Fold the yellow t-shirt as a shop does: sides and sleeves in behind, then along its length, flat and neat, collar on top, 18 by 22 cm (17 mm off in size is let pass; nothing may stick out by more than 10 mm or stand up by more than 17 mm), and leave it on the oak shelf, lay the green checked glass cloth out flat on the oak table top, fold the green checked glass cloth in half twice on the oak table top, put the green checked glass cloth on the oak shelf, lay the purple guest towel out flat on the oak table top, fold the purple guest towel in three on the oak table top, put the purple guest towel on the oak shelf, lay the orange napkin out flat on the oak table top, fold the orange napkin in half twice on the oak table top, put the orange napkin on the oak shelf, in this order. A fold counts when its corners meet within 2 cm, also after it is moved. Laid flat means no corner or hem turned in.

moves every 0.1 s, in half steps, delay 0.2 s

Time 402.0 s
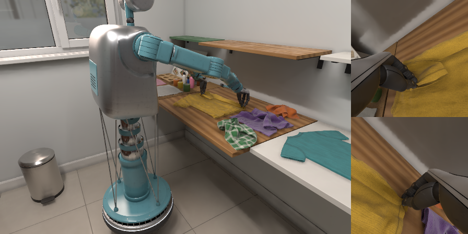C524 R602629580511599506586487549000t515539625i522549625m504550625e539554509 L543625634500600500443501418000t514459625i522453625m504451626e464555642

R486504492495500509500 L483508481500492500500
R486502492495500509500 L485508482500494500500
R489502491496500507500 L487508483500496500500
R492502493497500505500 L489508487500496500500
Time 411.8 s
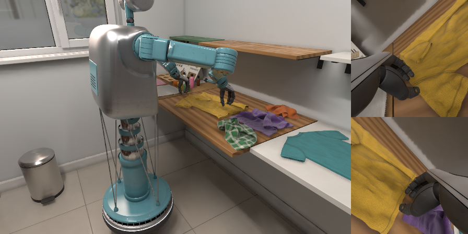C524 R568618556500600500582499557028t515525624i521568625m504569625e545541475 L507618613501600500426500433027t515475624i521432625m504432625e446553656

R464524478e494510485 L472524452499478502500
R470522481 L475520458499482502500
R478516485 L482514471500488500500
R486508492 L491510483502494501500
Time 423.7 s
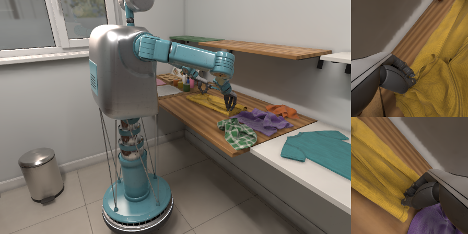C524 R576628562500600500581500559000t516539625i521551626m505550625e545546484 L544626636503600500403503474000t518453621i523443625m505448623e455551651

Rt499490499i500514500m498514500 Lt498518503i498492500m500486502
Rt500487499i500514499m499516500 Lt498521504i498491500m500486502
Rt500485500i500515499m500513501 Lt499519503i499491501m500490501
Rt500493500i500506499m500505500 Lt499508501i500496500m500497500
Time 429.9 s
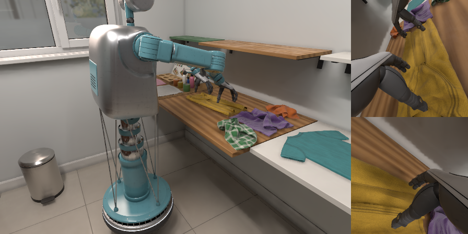C524 R575623583500600500598500520092t515493624i521600625m504600625e541548510 L543622628500600500412500547092t515507624i521400625m504400625e456550651

R500524500 L500524500
R499524502 L500524500
R500520500 L500520500
R500516500 L501516498
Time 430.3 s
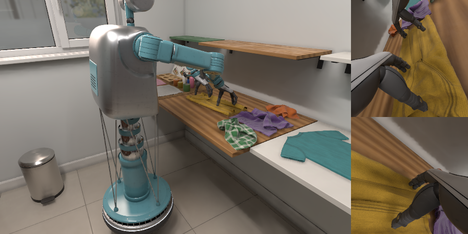C524 R575628583500600500598500521092t515493624i521600625m504600625e540550512 L543627628500600500412500547092t515507624i521400625m504400625e457552649

R500512500 L502512501
R500510500 L500510500
R500508500 L500508500
L500504500
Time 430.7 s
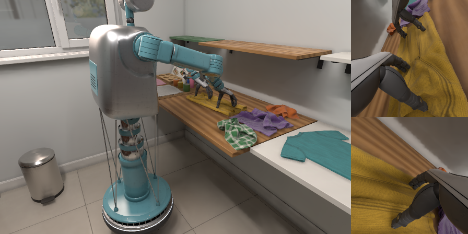C524 R575631583500600500598500520092t515493624i521600625m504600625e539553512 L543631628500600500412500547092t515507624i521400625m504400625e458555648

L500502500
hold
R498504499t501501500
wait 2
R500506500 L498502499
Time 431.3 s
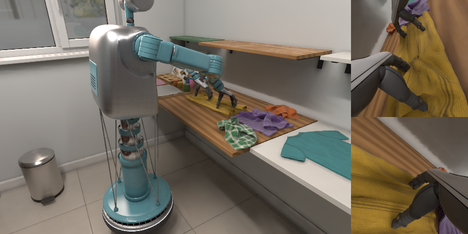C524 R575632583501600500598500520092t515493624i521601625m504600625e539553513 L543632628500600500412500547092t515507624i521400625m504400625e458555647

R499506502500498500500i500499500 L497504498500498500500
R498506503500494500500 L492504498500494500500
R497506505499490502500 L486504497500490500500
R496506507501486503500m501501500 L479504493502486501500
R495506509501484503500t501502501 L475504491501484503500i501501500
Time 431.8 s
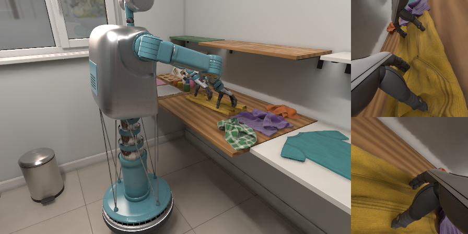C524 R575632584501600500598499522093t515493624i521600625m504600625e539553513 L542632627501600500411501545093t515507624i521399625m504399625e457555648

R495506509499484502500 L474504490499484502500m499501500e490476517
R496506511500484500500 L472504489499484502500m499502500e488476516
R496506511500482500500 L471504486499484502500e486486513
R495506509499482502500m501500501 L471504486499484502500t501499500i500501501m500502500e484496512
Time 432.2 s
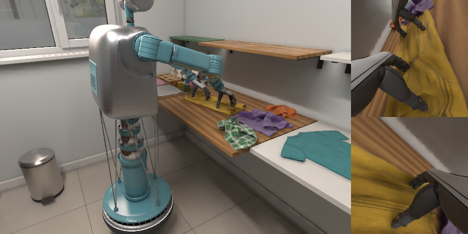C524 R575632585501600500595499532092t515493624i521600625m504601625e539553512 L538632626501600500407500535093t515507624i521399625m504398625e454551652

R495506509501482503500i501499501 L472506484499484502500e481506510
R494506510502482501500 L474504485499482502500i500502501e479514509
R494508510500482500500m500499500 L475504483501482503500
R494508510499482502500i500499500m500499500 L477504484502482501500t500501500i500502500
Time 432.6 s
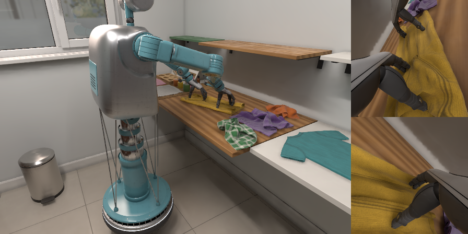C524 R574632588501600500590499544093t515493625i521601625m504601625e539552512 L532632623500600500403501524092t515506624i521399625m503399625e450549655

R494506510499482502500t500505501i500497501 L478504483500484500500i500502500m501502501
R494506510499482502500t500509502i499494501m500497500 L478504483499482502500
R495506509499482502500t500510502 L479504481499482502500
R493508508500482500500 L479504481502482501500t501500500
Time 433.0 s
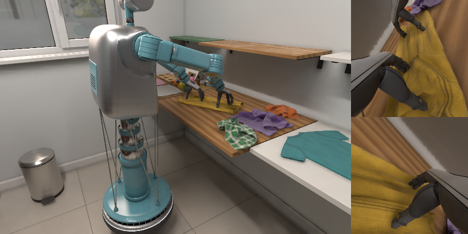C524 R573632590501600500583499555092t515493625i521600626m504601625e540552511 L527632619501600500401501512091t515507624i521400625m504400625e446554656

R493508508500482500500t501504500 L479504481502482501500
R493508508499482502500t501502500i501500500 L480504479499482502500m500501500
R494508510501482503500t501500499m500501500e501494507 L481506477499482502500m500500499
R492508509502482501500i501501499 L481504477499484502500
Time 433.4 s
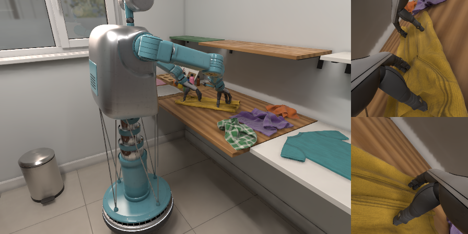C524 R572632592501600500576499565083t514499626i520596627m504598625e540551511 L522632615501600500400501499091t515507624i521400625m504400626e443558656

R492508507500482500500t501499500 L482504476501484503500
R492508507499482502500t501500500m501500500 L483504477502482501500i500501500
R492506507499484502500m500499500 L485504478500484500500m500500501
R492506507500486500500 L488504481499486502500t500501500
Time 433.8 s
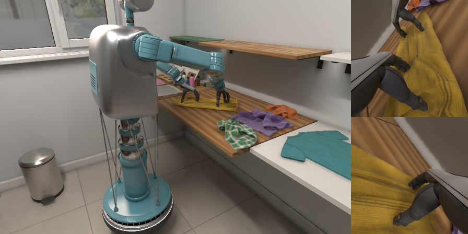C524 R571632594501600501567499574085t514498625i521597626m504598625e540550512 L518632610500600500401500486091t515506624i521400625m504400625e442562654

R494508506500490500500 L491504488499490502500e507504492
R496506502499494502500 L495504493
L498504496
hold
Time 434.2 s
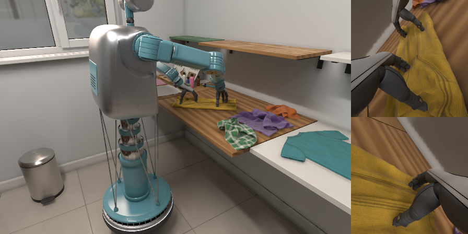C524 R570632595501600501559499581086t514496624i521597625m504597625e540550513 L516632607501600500403501476092t515507624i521400625m504399625e442565652

Lt501500500
hold
Rt501501500
Lm500502500
R497506501500498500500 L498504496499498502500
R495506502500496500500i500499500 L497504494499496502500
R494506503499492502500 L494504487501492503500i499500501
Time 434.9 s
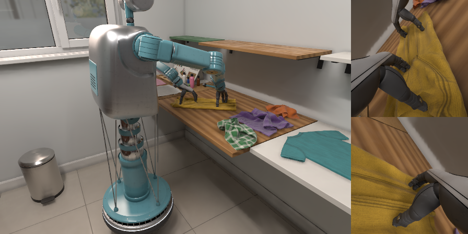C524 R570632595500600500558499581086t514496624i521597625m504597625e540550513 L516632606501600500403501476092t515507624i521400625m504399625e442565652

R493506505499488502500 L489504482501488503500
R489506507499484502500t501502500 L488504477500484500500
R487506506499482502500 L487504474500482500500
R487506506500482500500m501499500 L486504472499482502500t500499500i501499500
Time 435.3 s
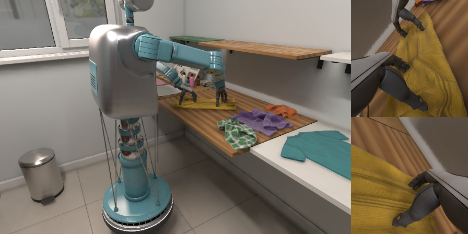C524 R569632596500600501554499584086t514496624i521597625m503597625e540549513 L514632604500600500405500470092t515507624i520398626m504400625e443566651

R487506506498482499500i500498500 L486504472499482502500t500495501i501501500m500502500
R486506508497480501500 L488504473501482503500t500491502i501504501m500504500
R484506507499480502500t501502501m500499501 L488504473501482503500t500490501i500505501
R484506507499480502500t500503501m500499501 L488504473499482502500t501494501i500502500
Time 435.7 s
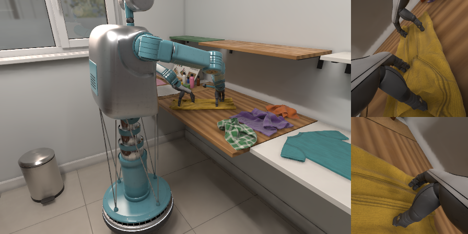C524 R567632597501600500543499590084t515497624i521596625m504597625e539549514 L512632598501600500409501458091t515505625i521399626m504400625e445571646

R484506507499482502500 L489506471499482502500t501498500i500499500
R482506508499482502500 L489506471501482503500t501502499e519518470
R482506508499480502500 L489506471501482503500t500503499i501497499
R482506508500480500500 L491506472499480502500t500504499i501498499
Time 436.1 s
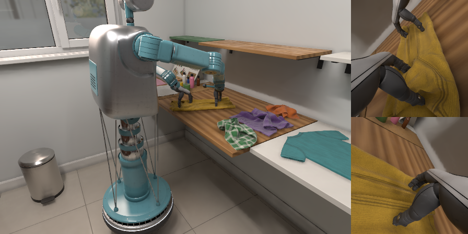C524 R564632599501600500530499595082t514498625i521595625m504595625e539551515 L510632593501600500416501446078t515497626i520404627m504403625e448575641

R480506507500480500500t501501500 L490504473499480502500
R478506506499480502500e493508508 L490504473499482502500
R478506506499480502500 L492504473499482502500t501502500
R480506507499482502500 L492504473499482502500
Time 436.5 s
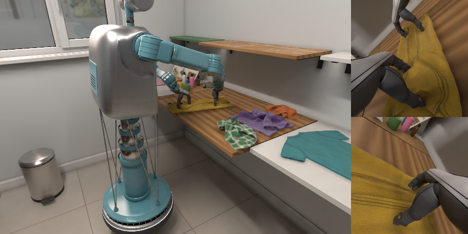C524 R561632601501600501517499599082t514498625i521595625m504595625e538553515 L508632587501600500424501435082t515500625i521402627m504403625e451579634

R477506508499482502500 L492506473501482503500i500497499
R477506508499480502500 L493504475501482503500t500501500
R477506508499480502500 L493504475499482502500
R477506508499482502500 L492504477499484502500
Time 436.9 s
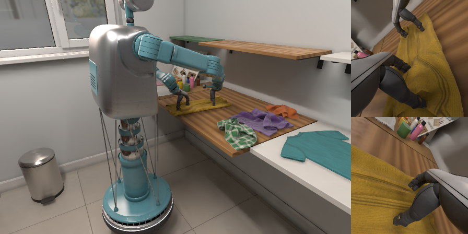C524 R557632602500600501503499600082t514498624i521595625m504595625e537554517 L506632582501600500433501425084t515502625i521402627m504403625e453583626

R481506505498486499500 L495504481499486502500
R485506503498490499500 L496504486499490502500
R490506501 L498504492499494502500
R493506501499496502500 Lt500501500
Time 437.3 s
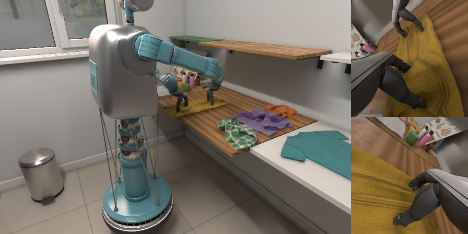C524 R553632604501600501491499600082t514498624i520595625m504595625e535556518 L505632577501600500443501418085t515503625i521402627m504403625e454585620

hold
hold
hold
R496502500 L499500502
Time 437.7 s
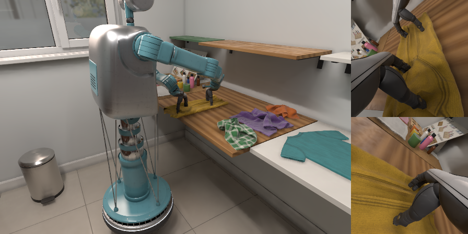C524 R552632604501600501488499599082t514498624i520595625m504595625e535556519 L505632576501600500445501416085t515503625i521402627m504403625e454586618

R497496498 L499494502e514488508
R498484499 L502480505e542454524
R500470500 L503466511e553436532
R500462500 L504458514t500503500m500496500e548434529
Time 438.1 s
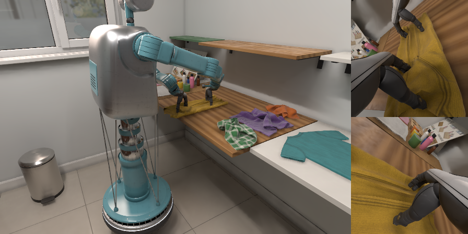C524 R552631604500600500488500599081t515499625i521595625m504595625e535556518 L505631576501600500445501416085t515504625i521403627m504403625e455585619

R500466500t500494500i501505500m500505500 L502460513e537444523
R500474500 L502470508e523460516
R500486500i500504500 L502484505e512478507
L501494503
